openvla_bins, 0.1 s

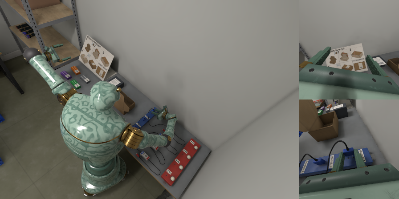R 44 110 1588, -72 -24 65, 66 -54 53, 31. L -683 -391 1387, 71 -43 56, 52 85 0, 110. Base. Camera 1394, 17 -58 -80

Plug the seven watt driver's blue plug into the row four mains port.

127 130 130 128 128 128 0 128 128 128 128 128 128 255 128 128 128
